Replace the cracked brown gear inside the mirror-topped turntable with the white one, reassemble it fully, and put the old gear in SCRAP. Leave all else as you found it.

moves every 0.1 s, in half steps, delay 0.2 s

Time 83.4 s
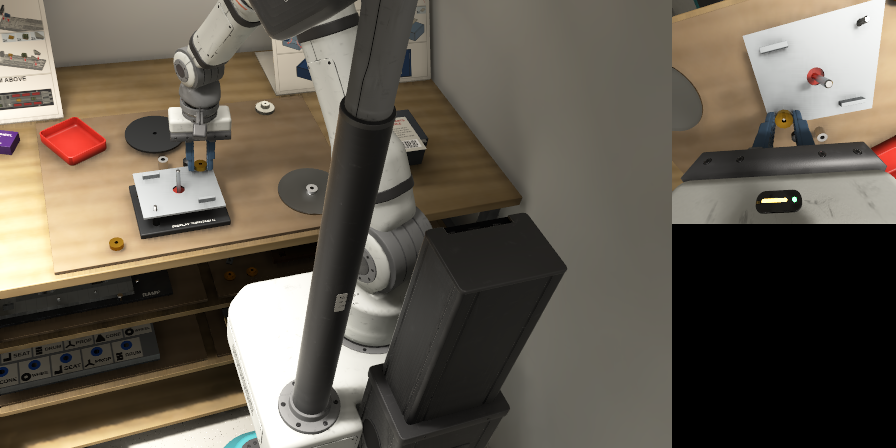C545 R461728512500600500402500479025e502600467

R500498500500456500508
hold
hold
R501500498500508500500
R501500498500544500500
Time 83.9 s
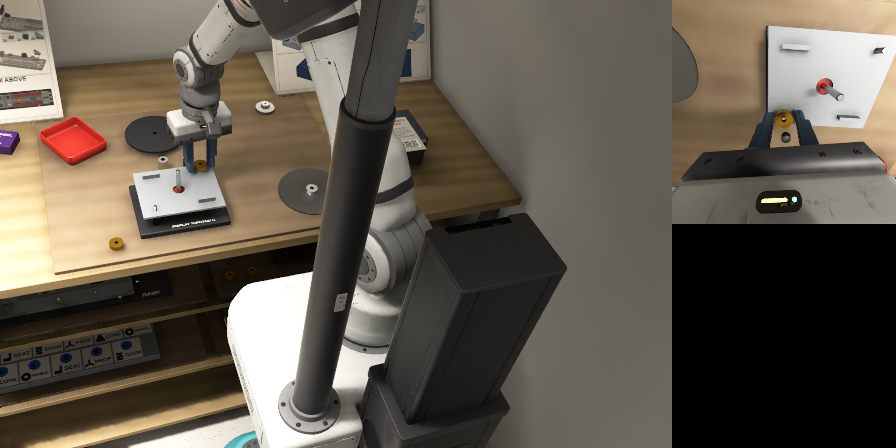C545 R461728512500600500412500452033e502600467

R500500500500582500500
R500500500500602500500
R500500500500606500500
R500500500500606500500
R500500500500606500500
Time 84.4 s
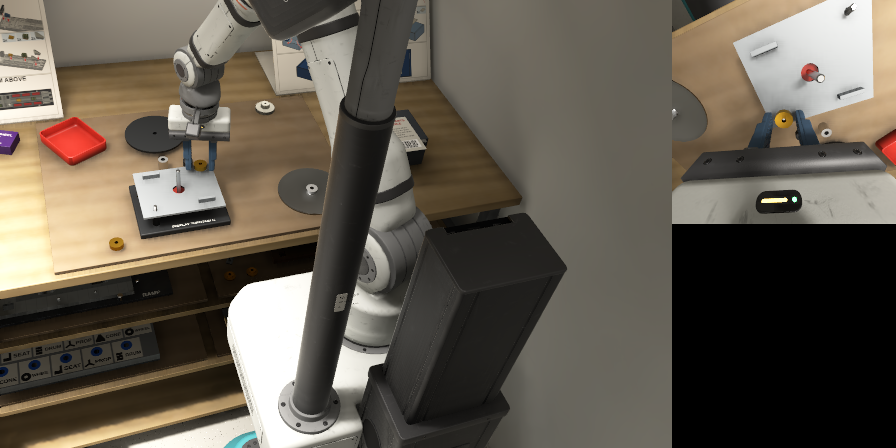C545 R461728512500600500400500501033e502600467

R500500500500606500500
R500498500500604500500
R500498500500604500500
R500500500500606500500
R500500500500606500500
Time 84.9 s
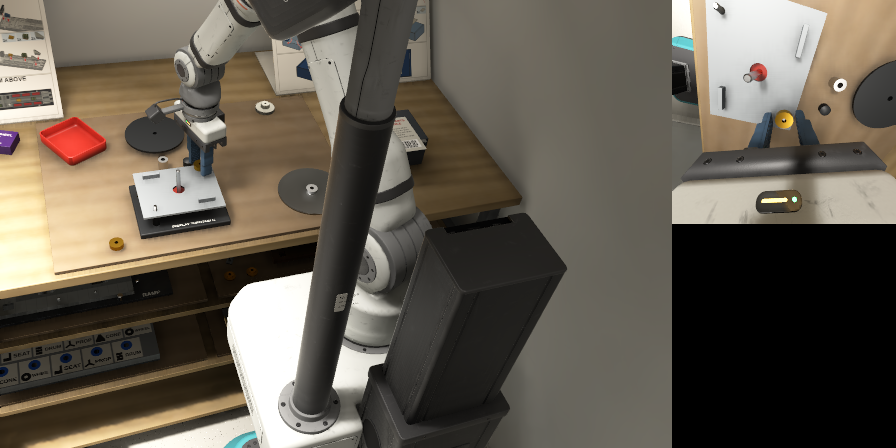C545 R461728512499600500454500589033e502599467

R500500500500606500500
R500500500500606500500
R500500500500604500500
R501500498500604500500
R501498498500598500467
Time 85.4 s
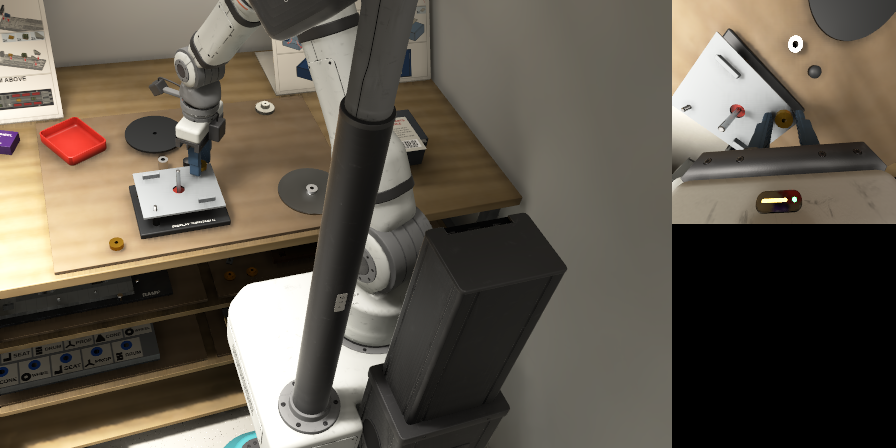C545 R461728512499600500540500592033e502599467

R500498500498562499500
R500500500498524499500
R500500500500504500500
hold
hold
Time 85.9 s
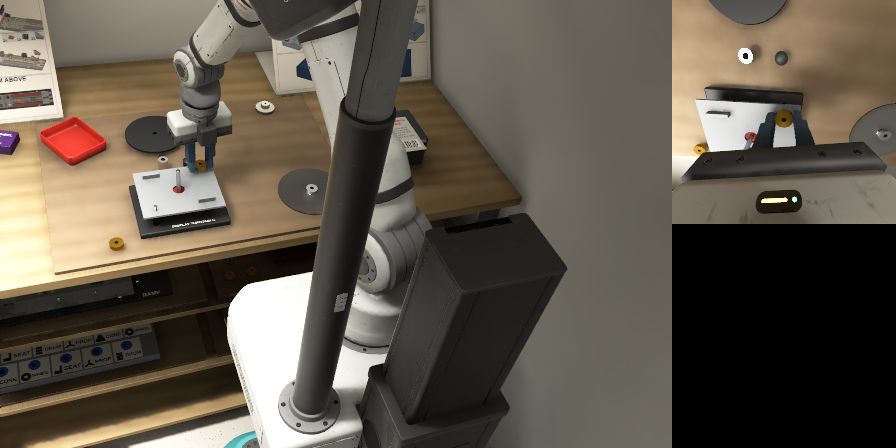C545 R461728512500600500588500547025e502599467

R500500500500454500500
R500500500500408500500
R500500500500392500500
R500500500500392500500
R500500500500390500500
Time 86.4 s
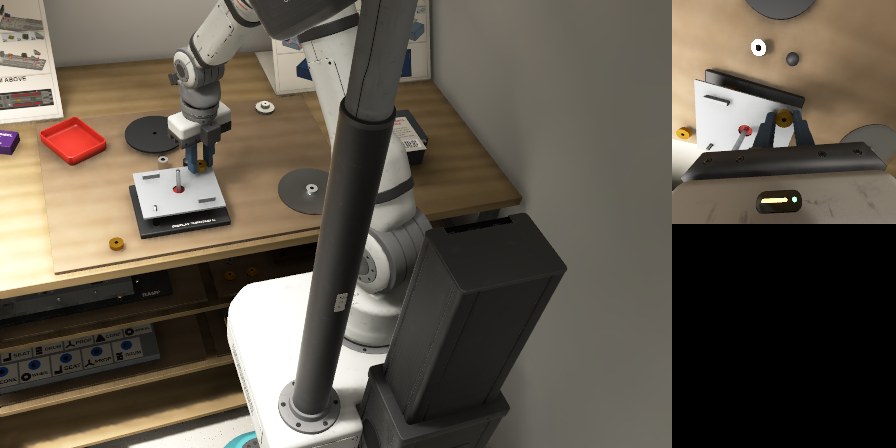C545 R461728512500600500560500580025e502599467

R500500500500390500500
R500500500500390500500
R500500500500390500500
R500498500500390500500
R500494500500390500500
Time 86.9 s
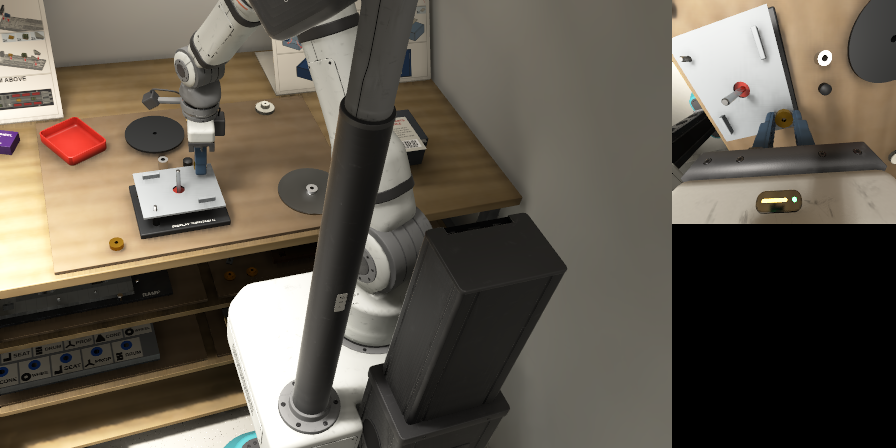C545 R461728512500600500473500596025e502599467

R500494500500390500500
R500498500500392500500
R500500500500392500500
R500500500500398500500
R501498498500434500500
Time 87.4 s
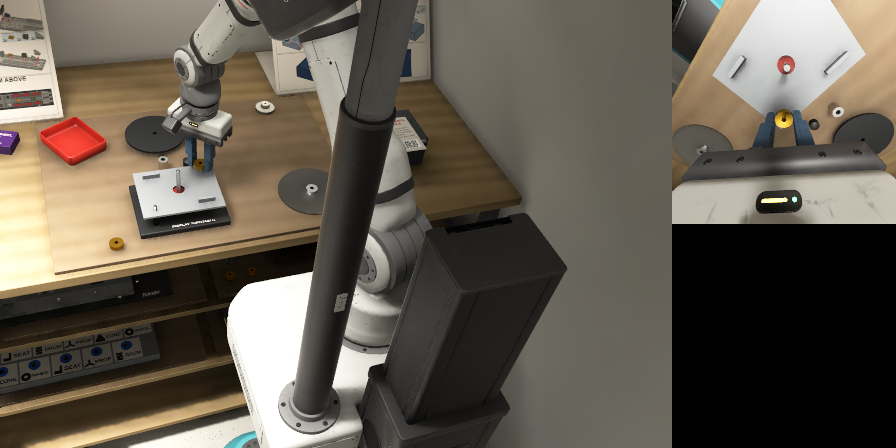C545 R461728512500600500402500518025e502599467

hold
hold
R500500500
R500496500
R500480500
R504464500500504500500
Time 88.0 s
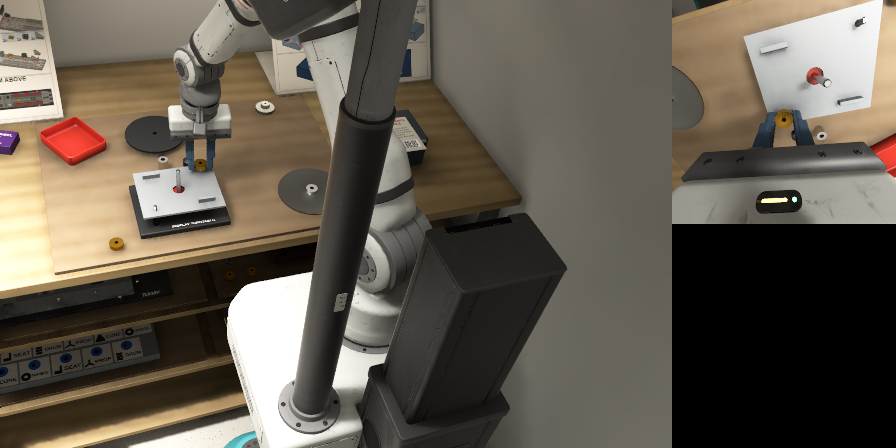C545 R461728512500600500402500479025e502599466

R522460501500520500500
R543470502498542499500
R566498504498564499500
R579530505500578500500
R571560503500570500500
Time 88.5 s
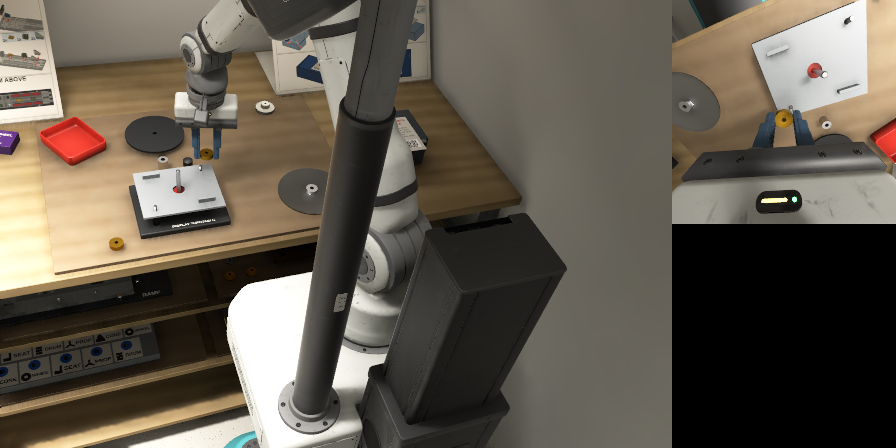C545 R467720512500600500400500501025e510595463

R554578502500552500500
R530576501501530498500
R513560499501514498500
R504540500
R502524501
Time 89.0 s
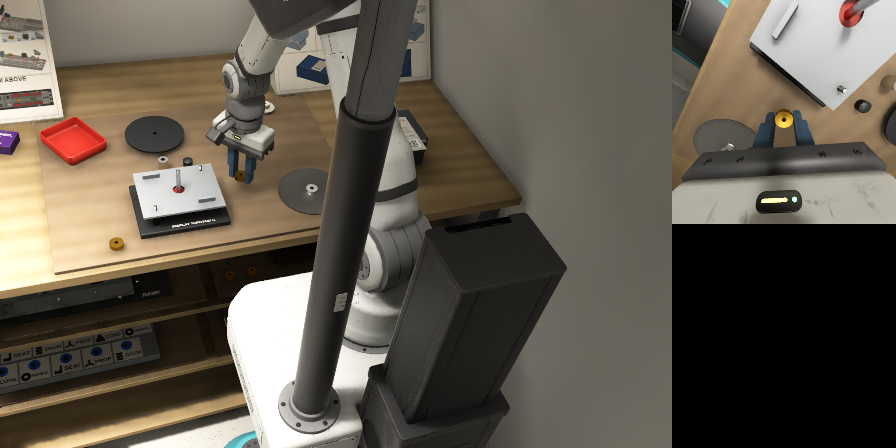C545 R482737513500600499412500548025e508600473

R500512500
hold
hold
R498502499500500500514
hold
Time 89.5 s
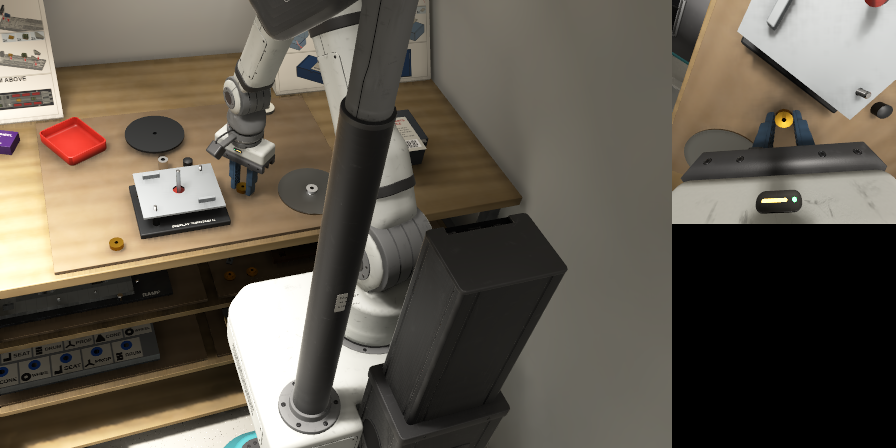C545 R482742513500600500412500548025e507602475

hold
hold
hold
hold
hold
hold
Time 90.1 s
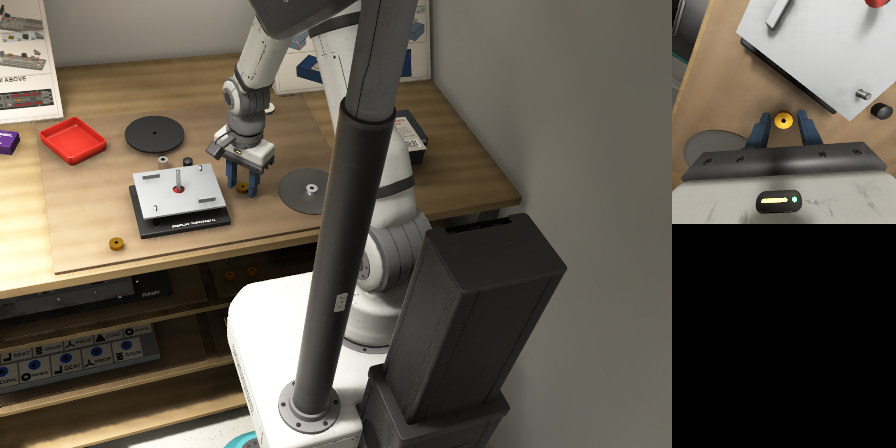C545 R482742513500600500412500548039e507602475

R500480500
R498456499500502500496
R490430498500506500500
R478416495500510500492
R458412490500520500500
R439420485500530500495
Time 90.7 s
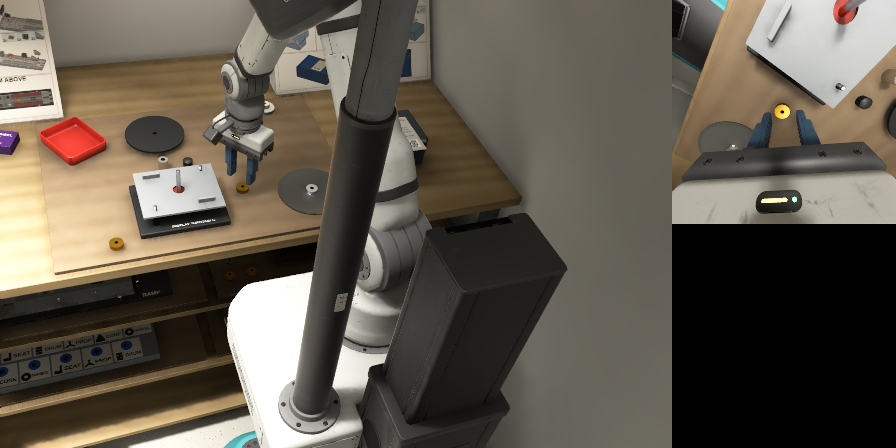C545 R480731513500600500414500551031e510598470

R418436483500540500500
R406454480500546500497
R401476477500550500500
R399496476499550502500
R406520480499548502500
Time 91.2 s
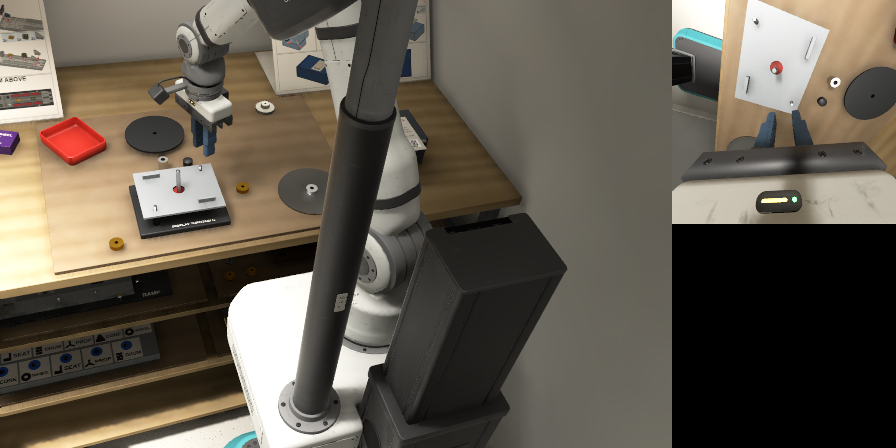C545 R458713507500600501439500580022e507593458

R420538484500542500500
R448544490500526500500
R476540494499510502500
R496524498499504502500
hold
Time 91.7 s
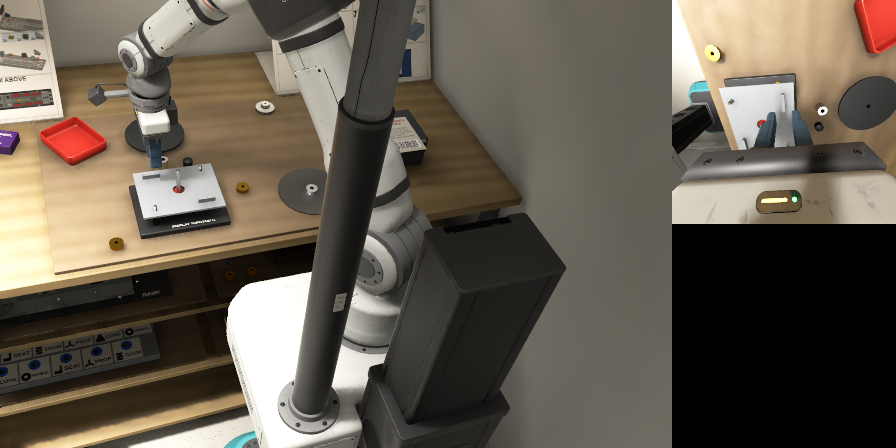C545 R440722504500600500466500594022e494601461

R500500500
hold
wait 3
R500514500
R500528500
R500532500
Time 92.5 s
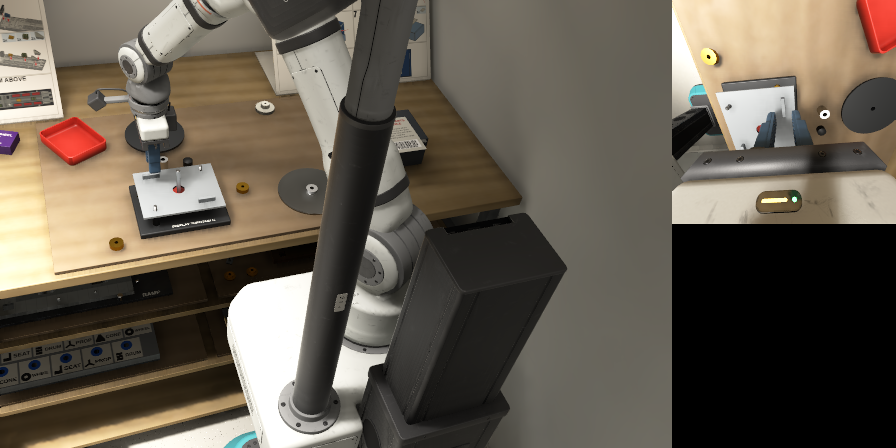C545 R440724504500600500466500594022e493602462

R501524498
R501512498
R500504500
hold
R500500500500500500478
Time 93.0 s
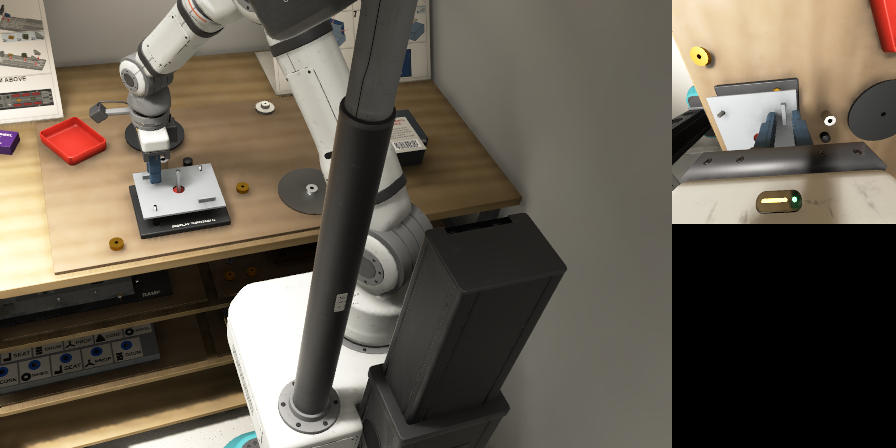C545 R440729503500600500466500594022e491604464

hold
hold
hold
hold
hold
